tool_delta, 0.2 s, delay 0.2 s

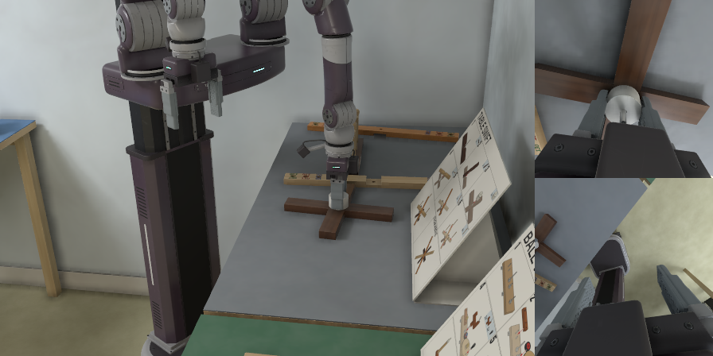R -161 402 1204, 0 100 0, -77 0 -64, 94. L 150 701 1404, 0 100 0, -24 0 -97, 47. Base. Camera 739, -2 41 91, 100 4 0

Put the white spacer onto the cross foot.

R501500500 L500500502500500500531 B500500500
